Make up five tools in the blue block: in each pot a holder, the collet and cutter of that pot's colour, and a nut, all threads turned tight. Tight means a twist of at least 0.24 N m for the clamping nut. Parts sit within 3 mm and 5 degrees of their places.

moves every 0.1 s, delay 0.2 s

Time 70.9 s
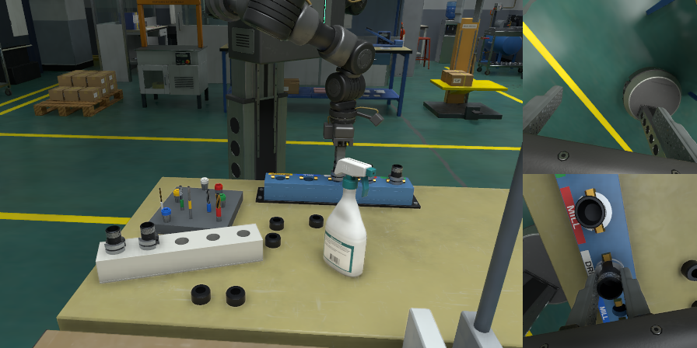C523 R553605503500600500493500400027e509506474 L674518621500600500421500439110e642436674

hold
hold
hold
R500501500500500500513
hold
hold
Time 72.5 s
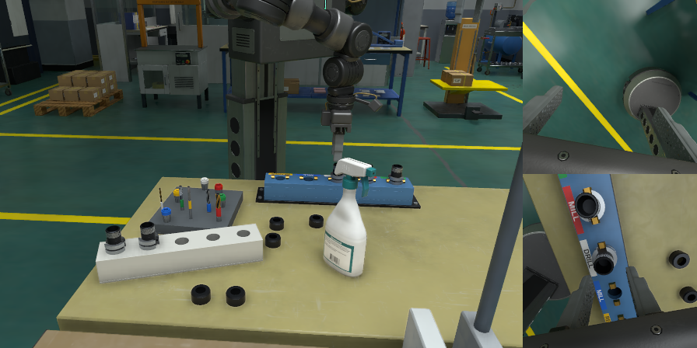C523 R548592499500600500492500400040e501497472 L675519621500600500421500439110e642436674

R452500465500502500500
R452501465500502501500
R452500466500503501500
R452500466
R451500465500502500500
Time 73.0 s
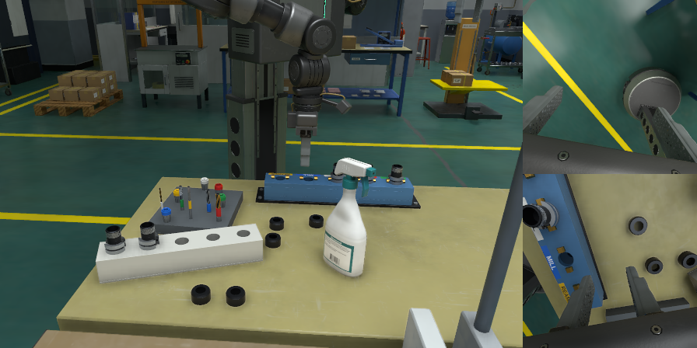C523 R525592482500600500488500401040e473494468 L674518621500600500421500439110e642436674

R452501465500502500500e448497508
R452500465500503500500
R453500466
R453500466500502500500
R453500466500502500500
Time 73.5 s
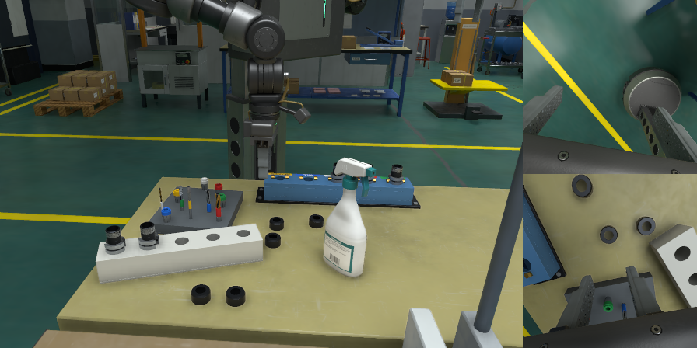C523 R500592465500600500485501401040e447494473 L674518621500600500421500439110e642436674

R452500465500503500500
R452501466
R452501466499502501500
R453500466499502501500e486499508
R452500465499503500500
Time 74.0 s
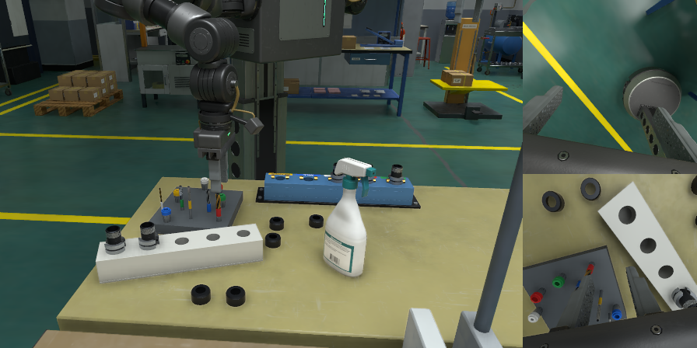C523 R476592447501600501481501402040e432496479 L674518621500600500421500439110e642436674

R454500466
R455501467500502500500
R462503472500502501500
R470506477499503501500
R479508485
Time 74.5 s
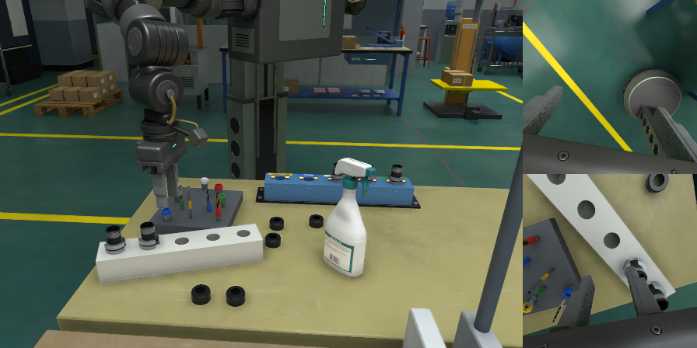C523 R453593431501600501477501403040e429497480 L674518621500600500421500439110e642436674

R488509492
R495507496
R499504499500501500500
hold
R501500500500500500500
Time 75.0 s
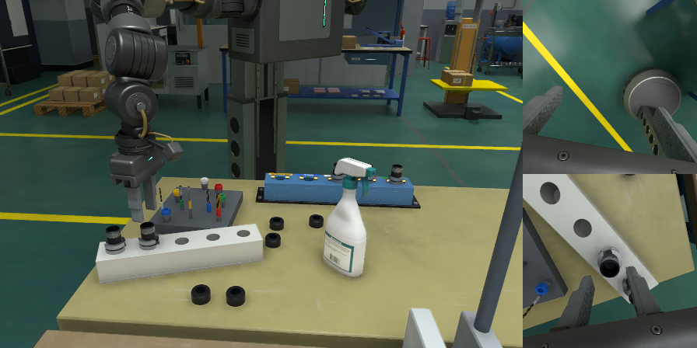C523 R447596426500600500475500403040e431499479 L674518621500600500421500439110e642436674

hold
hold
R500505500
R501512500
R501520500
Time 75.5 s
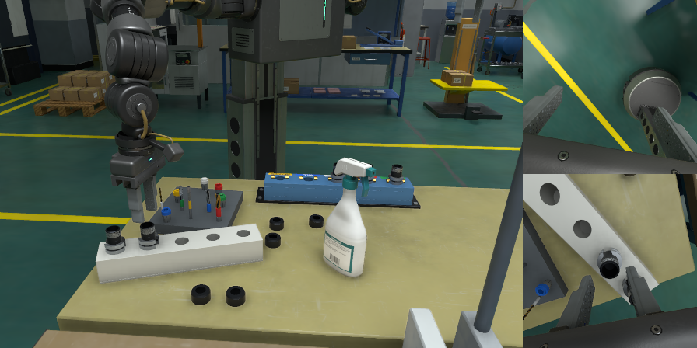C523 R448597426500600500475500403040e431499479 L674518621500600500421500439110e642436674

R501524500
R500521500
R500514500
R500506500
hold
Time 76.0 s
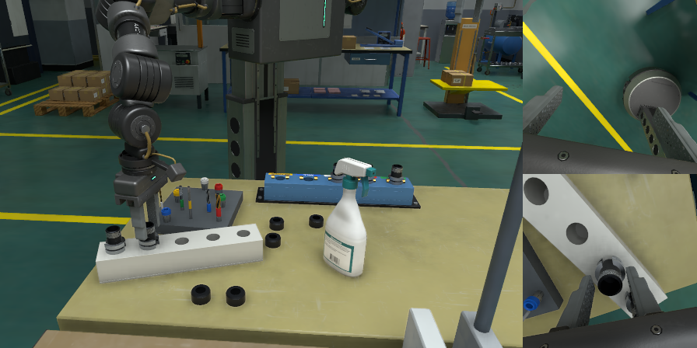C523 R448606426500600500475500403040e434504478 L674518621500600500421500439110e642436674

hold
R500500500500500500477
hold
hold
hold
hold
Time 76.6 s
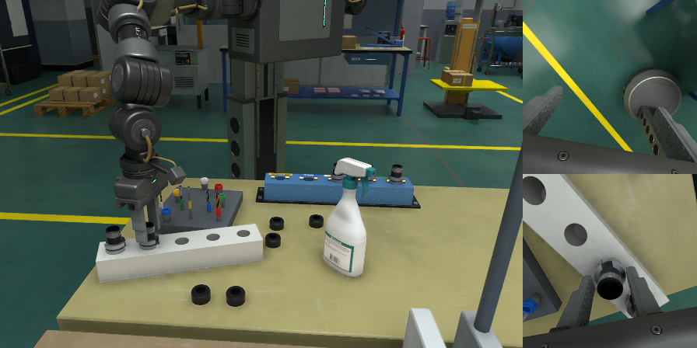C523 R448607426500600500475500403035e435504477 L674518621500600500421500439110e642436674

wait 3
R500489500
R500478500
R500464500
R502454502
R512452510
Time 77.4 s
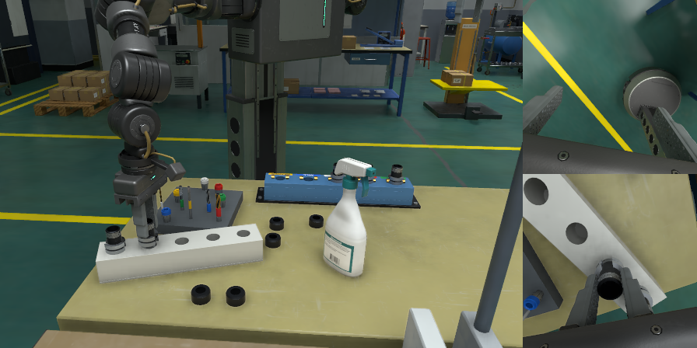C523 R448602426500600500475500403027e432501479 L674518621500600500421500439110e642436674

R522458520500499500500
R533470529500498500500
R539479535500498500500
R543484538500498500500
R544485539501498500500
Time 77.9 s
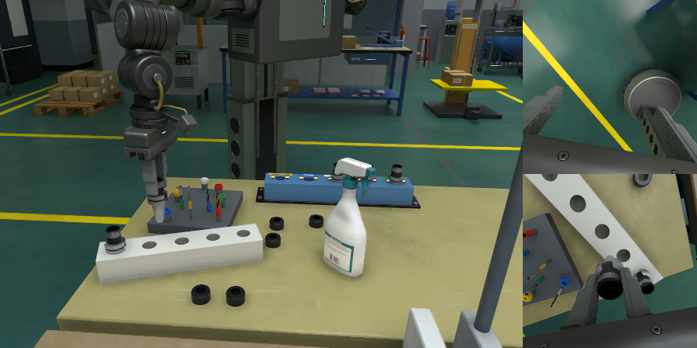C523 R457583435500600500477500403027e425494483 L674518621500600500421500439110e642436674

R544488539501497500500
R544490540
R544493540500498499500
R545496540500498499500e522492489
R545500540501497500500e529485486
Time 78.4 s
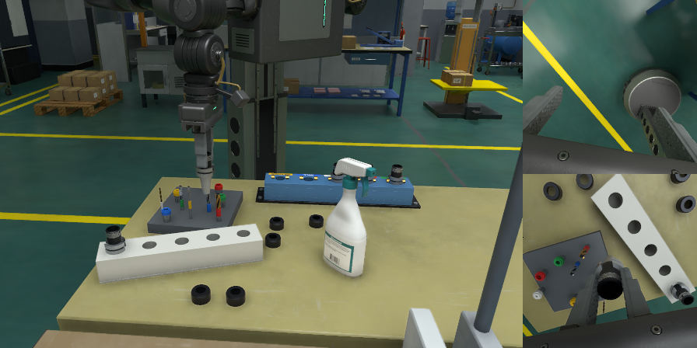C523 R478578454499600500480500402027e429493481 L674518621500600500421500439110e642436674

R545501540501497500500e538486484
R545502540e540491484
R545503541500498499500e544494485
R543505541500498500500e550497486
R543504540500497500500e553498487
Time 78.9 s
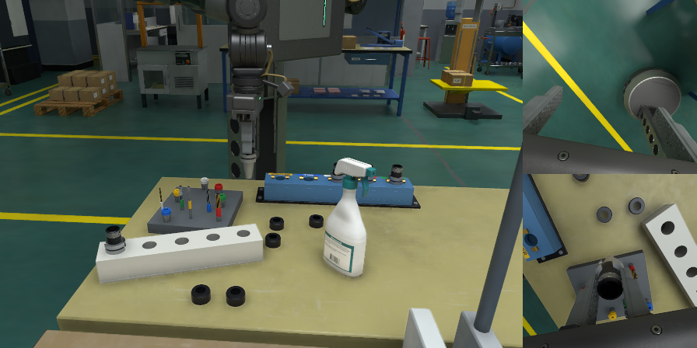C523 R498578471500600500484500401027e442488475 L674518621500600500421500439110e642436674

R543503539e557498490
R543503539501498500500e559499493
R541504538501498500500e560501497
R538504535500497500500e557502500
R530506528e548504503
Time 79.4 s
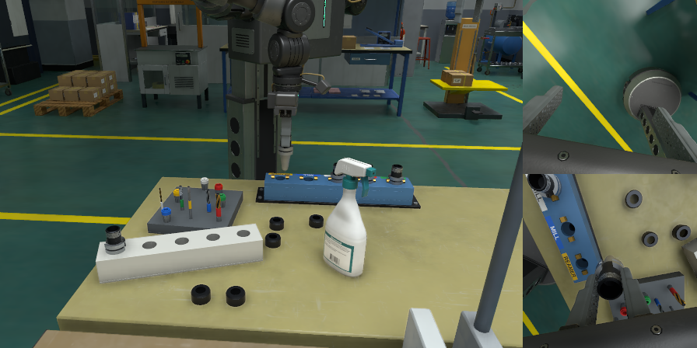C523 R522582493500600500488500401027e476488469 L674518621500600500421500439110e642436674

R523508522500498500500e535507502
R513509513e523507503
R506508506500498499500e510505501
R501504501
R500500500500500500500
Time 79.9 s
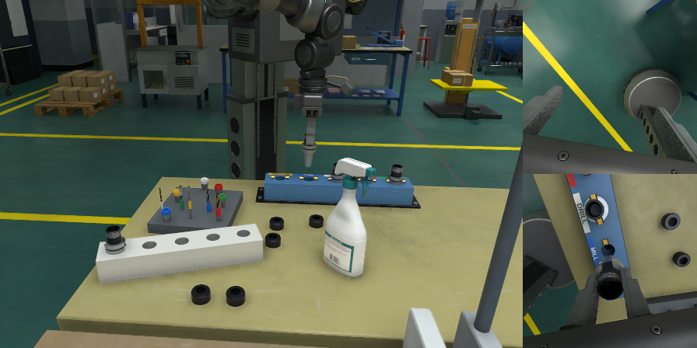C523 R534586504500600500491500400027e493491470 L675519621500600500421500439110e642436674

hold
hold
hold
R500502500500499500500
R499507500
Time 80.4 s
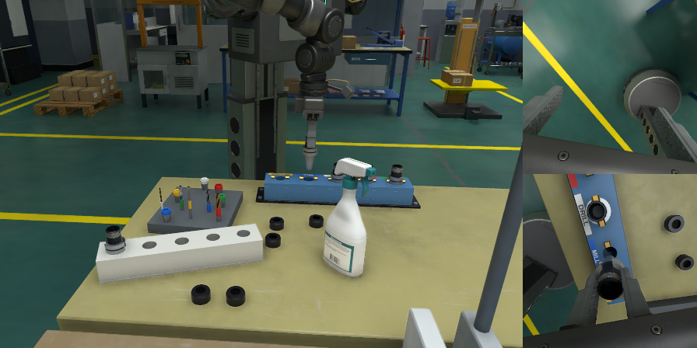C523 R535587505500600500492500400027e493491470 L675518621500600500421500439110e642436674

R499517501
R500524501
R500528501
R500526500
R499522500
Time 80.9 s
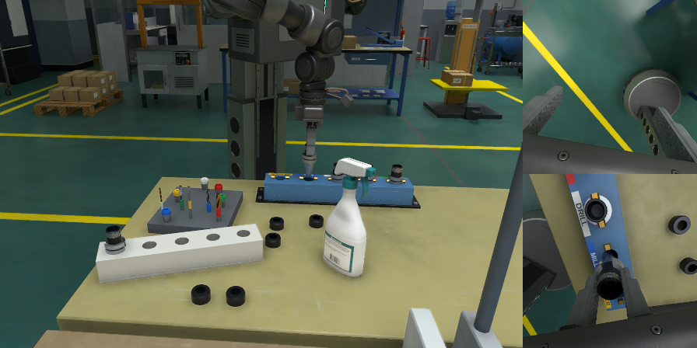C523 R535595505500600500493500400027e494499470 L674518621500600500421500439110e642436674

R500516500
R500511501
R500506501
R500502501
hold
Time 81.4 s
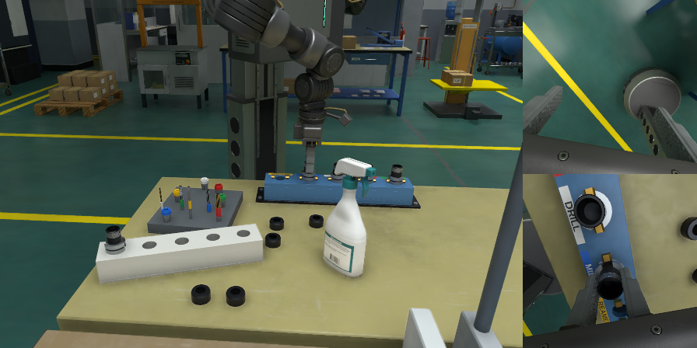C523 R535606505500600500493500400027e495506470 L674518621500600500421500439110e642436674

R500500500
hold
hold
R500502500500500500513
hold
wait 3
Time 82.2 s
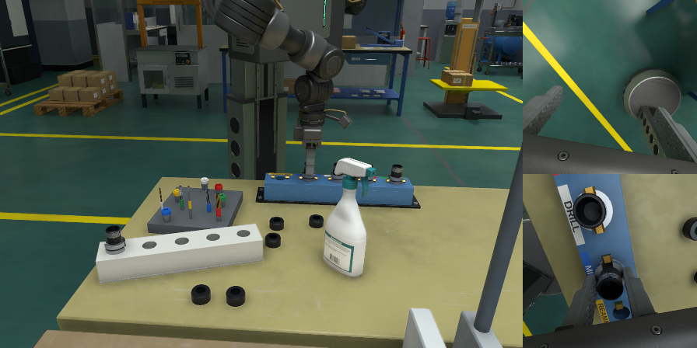C523 R535606505500600500493500400040e494507470 L674518621500600500421500439110e642436674

hold
R499496501
R499491500
R500484500
R500478500e500480499
R495474496500504500500
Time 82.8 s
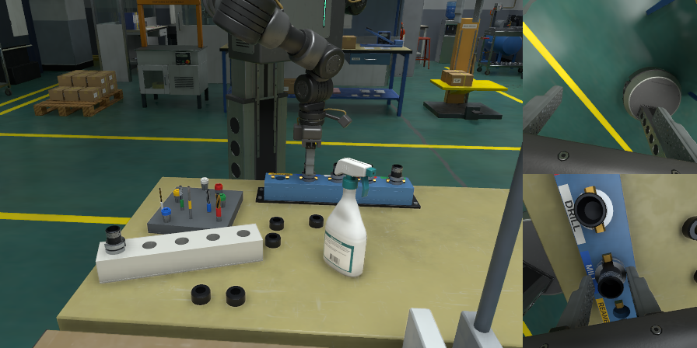C523 R534604505500600500493500400040e494505470 L674518621500600500421500439110e642436674

R486472489500511500500
R474477479500520500500
R462487470500528500500
R455496464500533500500
R452500462500535500500e434497503
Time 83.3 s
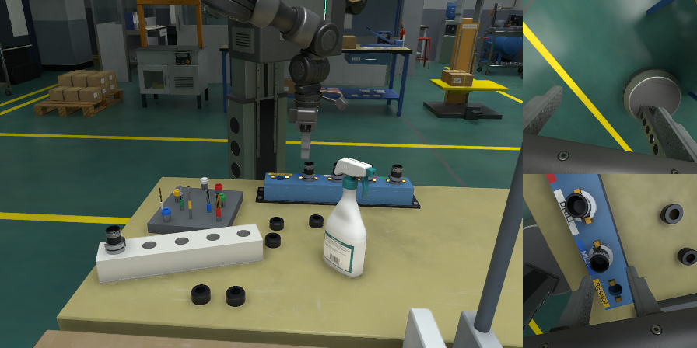C523 R528592499500600500474500403040e480495468 L675519621500600500421500439110e642436674

R453500462500535500500
R454500463500535500500
R454500464500535501500
R454500463500535501500
R454500462500535500500
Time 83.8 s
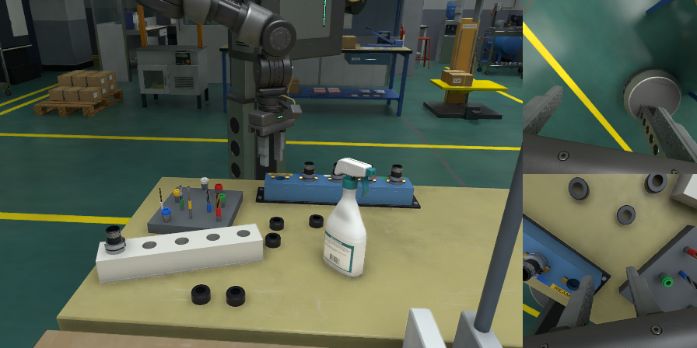C523 R504592480500600500424501436040e448495472 L674518621500600500421500439110e642436674

R453501463500535500500
R454501464500534501500
R453500463499535501500
R455500463499534500500e477500514 Le499500500
R455500463499534500500
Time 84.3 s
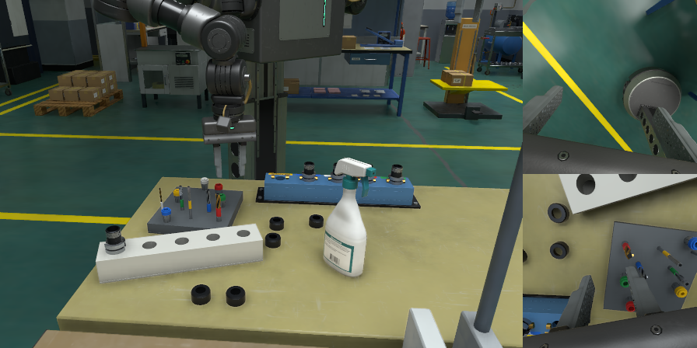C523 R483592463500600501401500486040e431497479 L674518621500600500421500439110e642436674

R454500462500535500500
R453500463500535501500
R453500463500535501500
R454500463499535501500
R456501464499534501500
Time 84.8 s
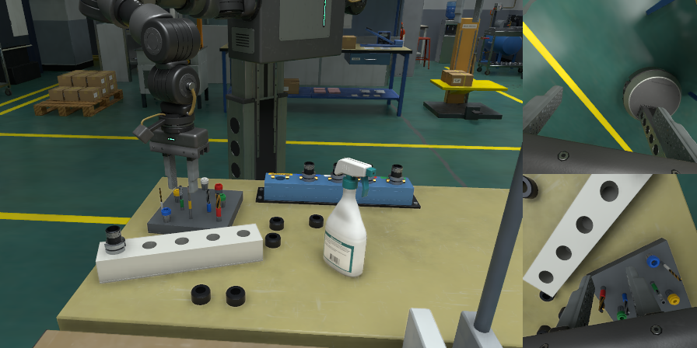C523 R458592443500600501414500550040e422498485 L674518621500600500421500439110e642436674

R458501465499534501500
R464503469500534500500
R471506475500535500500
R480509483499529501500
R489509490499520501500
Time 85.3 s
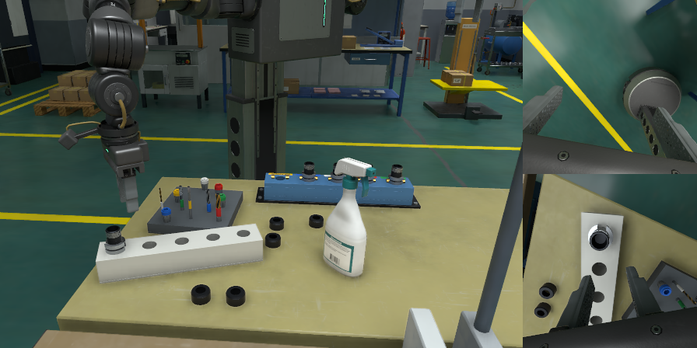C523 R437593426501600501458500591040e428501481 L674518621500600500421500439110e642436674

R496507496500511501500
hold
R500501500500501500500
hold
R500500500
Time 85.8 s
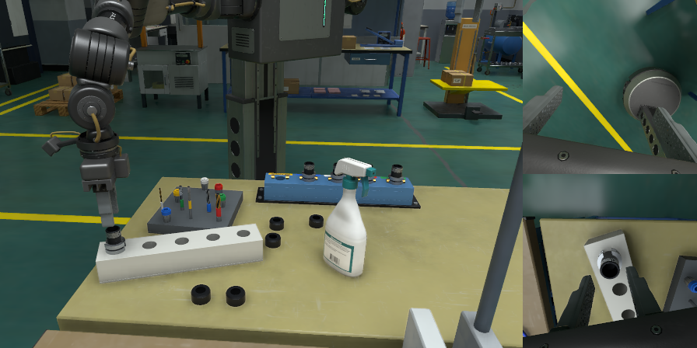C523 R432596422500600501483499599040e431504479 L674518621500600500421500439110e642436674

hold
R500503500
R500507500499500500500
R500514500
R500518500e504505497
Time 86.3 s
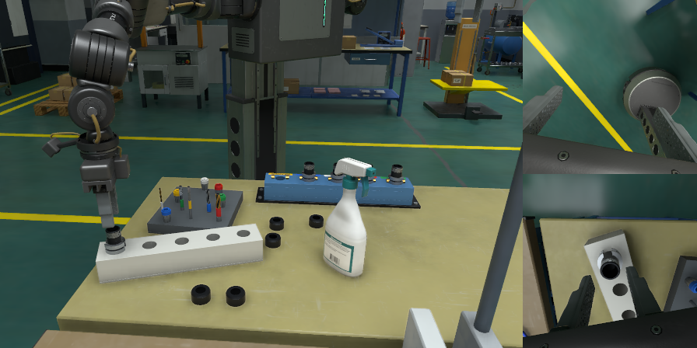C523 R432597422500600500483500599040e431505479 L674518621500600500421500439110e642436674

R500520500
R500518500
R500514500
R500508500
R500503500
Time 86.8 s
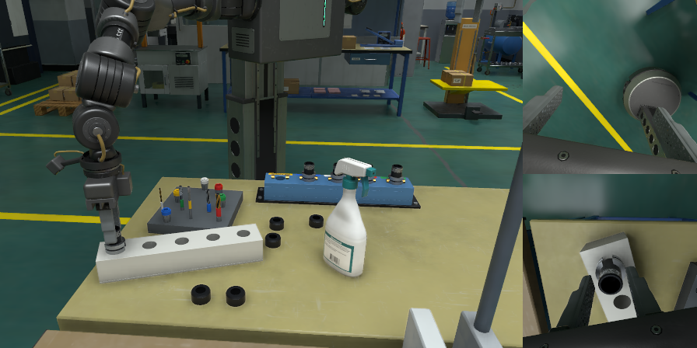C523 R432606422500600500483500599040e434508478 L674518621500600500421500439110e642436674

hold
hold
R500500500500500500477
hold
hold
hold
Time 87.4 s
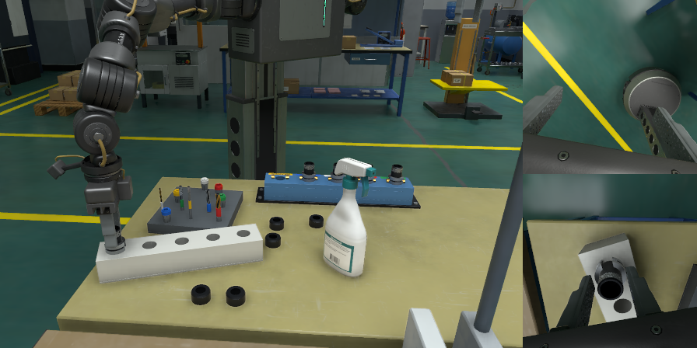C523 R432607422500600500483500599040e434509478 L674518621500600500421500439110e642436674

hold
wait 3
R500489500
R500478500
R501463500
R503454503500498500500
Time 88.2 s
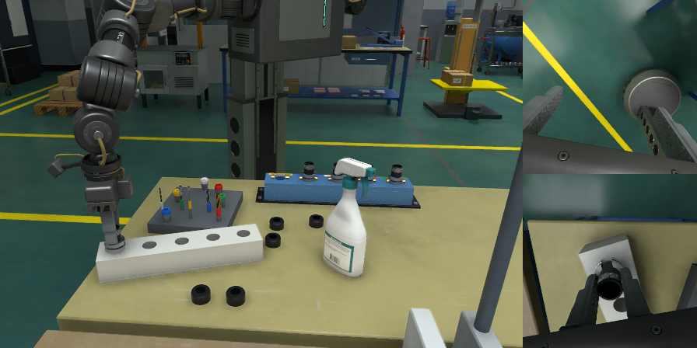C523 R432604422500600500483500599027e432507479 L674518621500600500421500439110e642436674

R511451511500492500500
R521457521500483500500
R531468531500473500500
R537477538500466500500
R541482541500463500500
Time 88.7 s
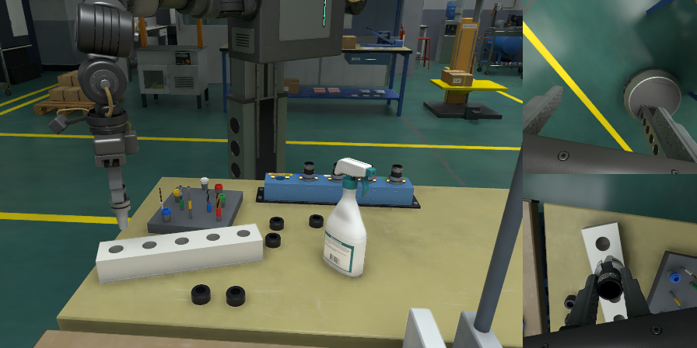C523 R439584429500600499463500593027e422497485 L674518621500600500421500439110e642436674

R541483541501462499500
R543484542501461499500
R542485542501461500500
R543488542500462500500e503493498
R542493542501462500500e509492493
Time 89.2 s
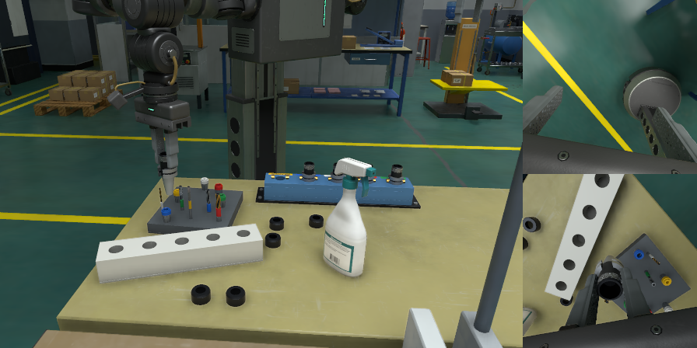C523 R460576450500600499414500550027e416496489 L674518621500600500421500439110e642436674

R543498543501462500500e515493489
R542503543501462500500e521495486
R543507543501462500500e527493482
R543507542501462499500e533488481
R543507543501462500500e541486478
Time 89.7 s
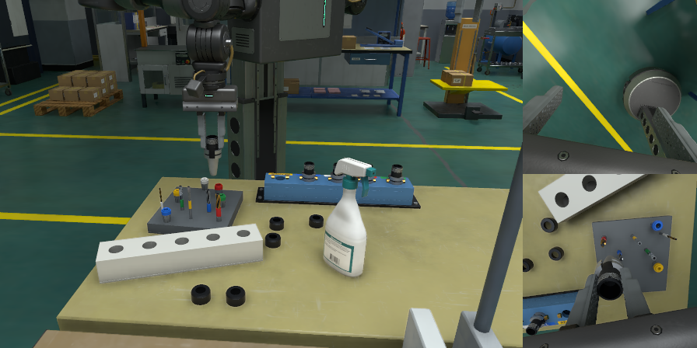C523 R480576471499600499401499487027e424493483 L674518621500600500421500439110e642436674

R542507543501462500500e550490478
R543507543501462500500e555493477
R543508543501461500500e562496478
R540507541501462500500e567499483
R538508539501462500500e567502487
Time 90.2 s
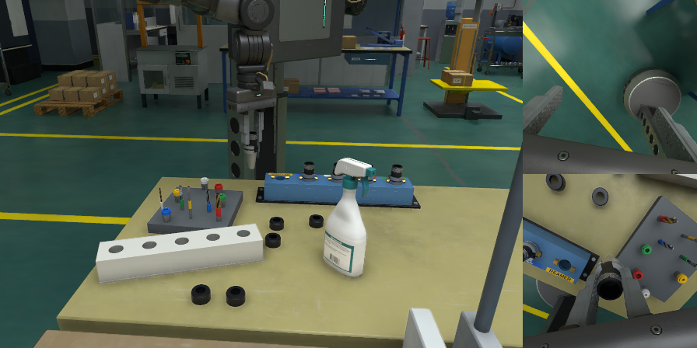C523 R501581491500600499430499429027e449488472 L674518621500600500421500439110e642436674

R531509532501462500500e556506492
R523511524501464500500e544509496
R513510515500472500500e526510497
R506508507500483500500e514508499
R501504503500492500500e505506500
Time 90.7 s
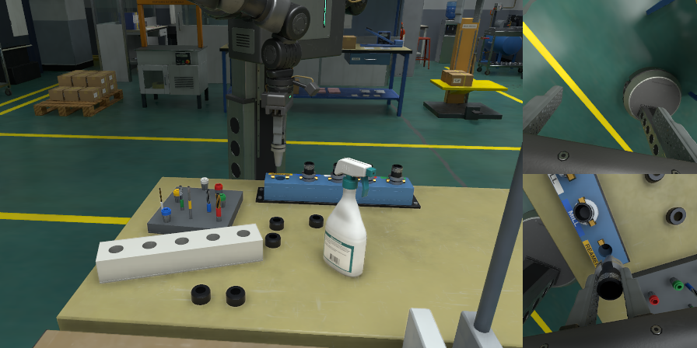C523 R515586505499600500484500401027e475492468 L675519621500600500421500439110e642436674

R500501501
hold
R500498500
hold
R500500500
R500504500500500499500
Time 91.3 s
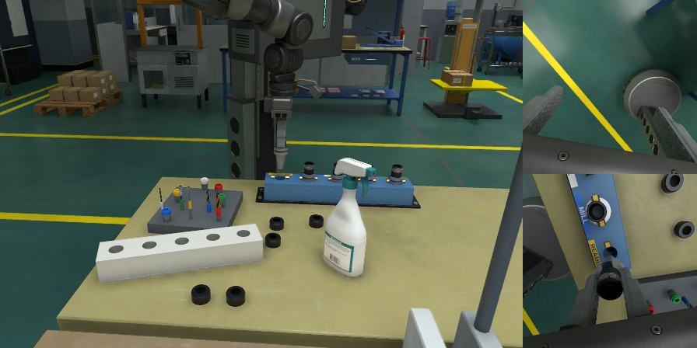C523 R516588506500600500491500400027e476494468 L674518621500600500421500439110e642436674

R500512500e501509500
R499520500e502516499
R500525500e502519499
R500527500
R500524500
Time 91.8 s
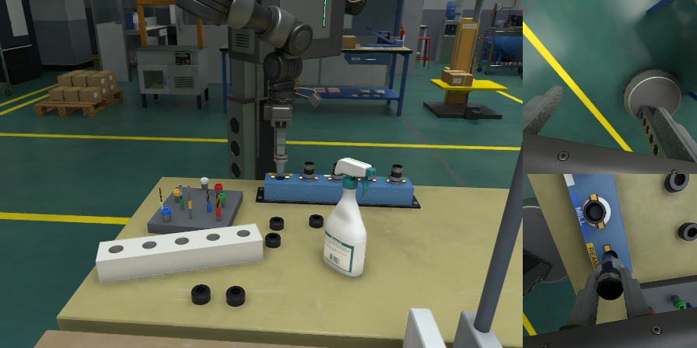C523 R516596506500600500491500400027e477500468 L674518621500600500421500439110e642436674

R499519501
R500513500
R500508501
R500504500
R500501500
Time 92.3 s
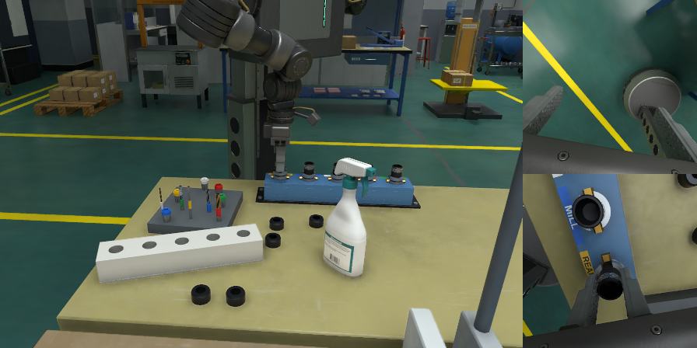C523 R516606506500600500491500400027e477508468 L674518621500600500421500439110e642436674

hold
hold
R500501500500500500513
hold
hold
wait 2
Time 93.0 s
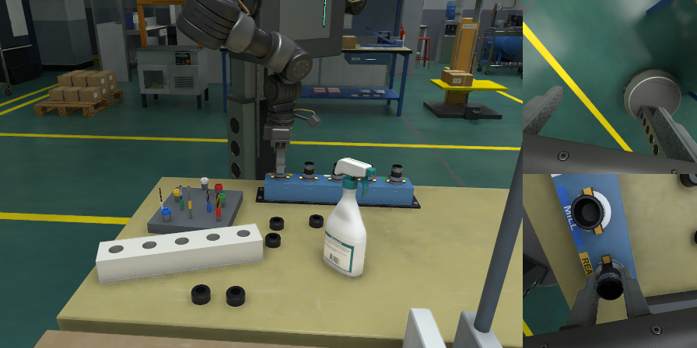C523 R516606506500600500491500400028e477508468 L674518621500600500421500439110e642436674

R500494500
R499488500
R500480500
R498476500
R489472494500501500500
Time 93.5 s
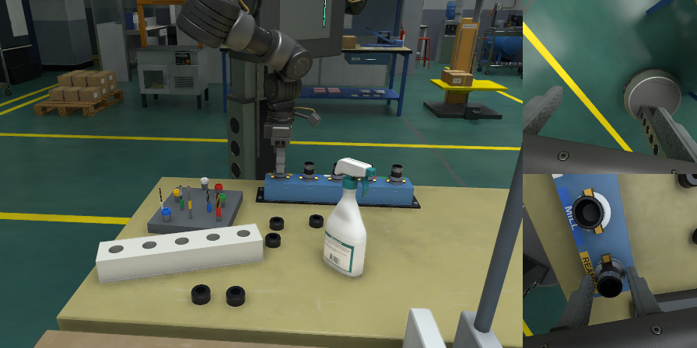C523 R515603506500600500491500400040e476505468 L674518621500600500421500439110e642436674

R478473486500503500495e465475501 Le500500499
R463482477500506500500e445483506
R453493472500508500500e429493512
R449499470500508500500e425500518
R453501471500508500500
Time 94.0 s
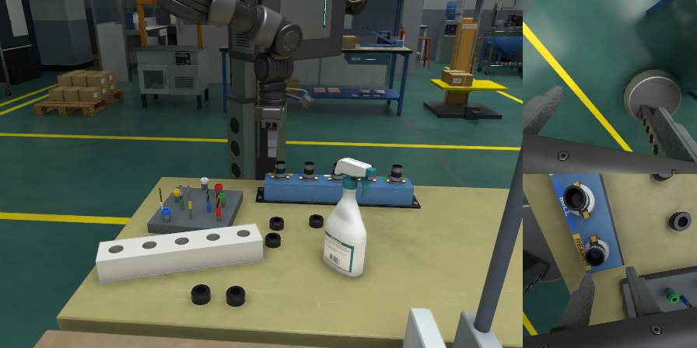C523 R505592500500600500486500401035e455497470 L675519621500600500421500439110e642436674

R460501476500508501500
R469500482500508501500
R480500487500506500500
R487500492500504500500
R494500496
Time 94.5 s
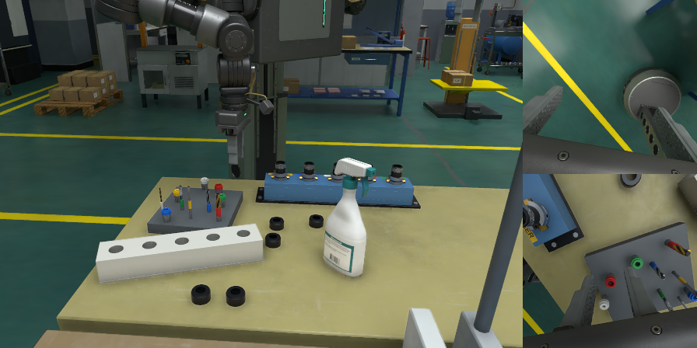C523 R486592488500600500474500404035e432497479 L674518621500600500421500439110e642436674

hold
R500500500
hold
hold
B496500500
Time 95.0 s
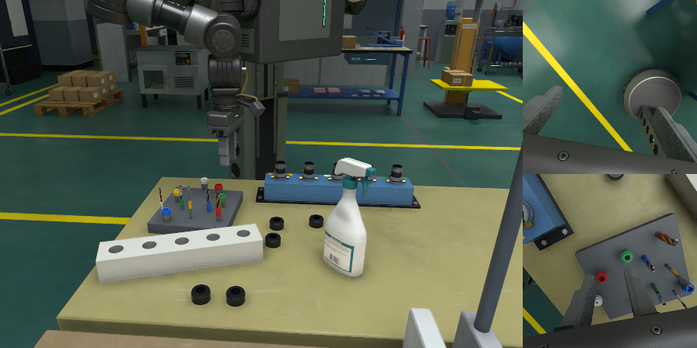C523 R483592486500600500470500405035e428498481 L674518621500600500421500439110e642436674

B483500500
B468500501
B459500503
B462500504
B475500504
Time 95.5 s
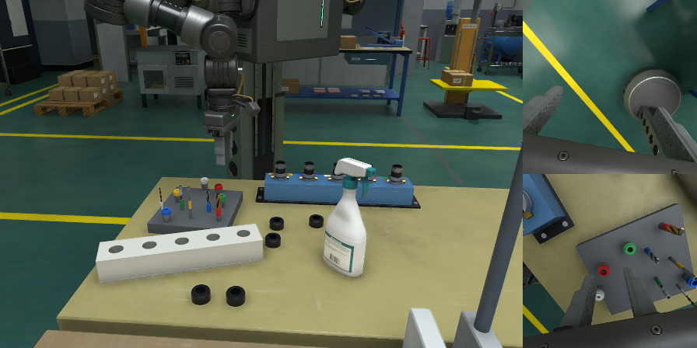C523 R479593490500600501469501405035e423498487 L672519623499600501421500439110e638436678

hold
hold
hold
hold
hold
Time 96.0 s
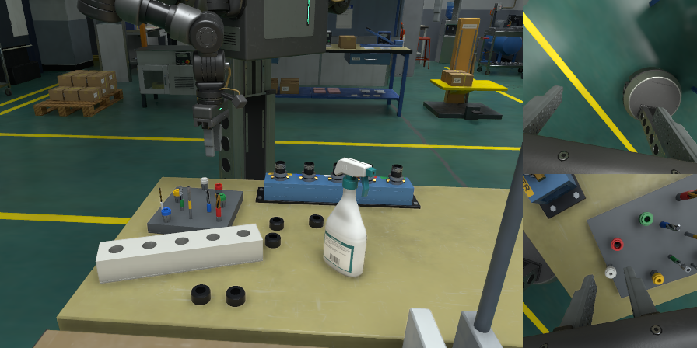C523 R474592499500600500471500404035e418498494 L665519635500600500421500438110e631436688

hold
hold
hold
hold
hold
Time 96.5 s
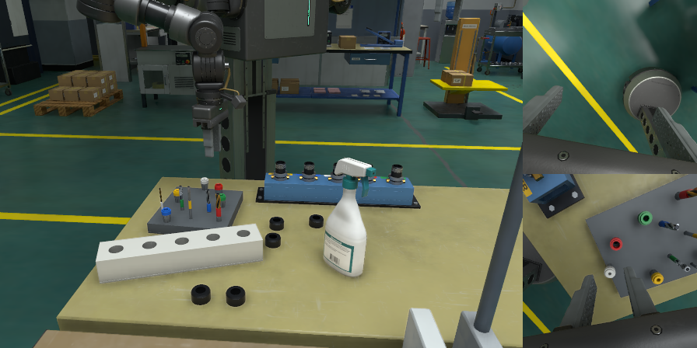C523 R472592500500600500470500405035e417498494 L664518635500600500421500439110e631436688

R493502498
R486506493
R475511485
R466515480
R462518478
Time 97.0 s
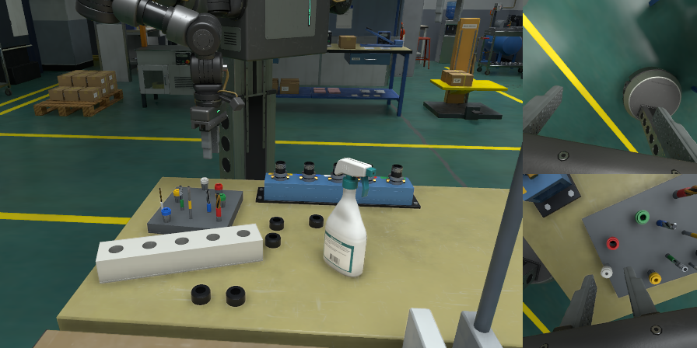C523 R469594498500600500470500405035e413499497 L664518635500600500421500439110e631436688

R463518480
R471518483
R479517488
R488514492
R494509496
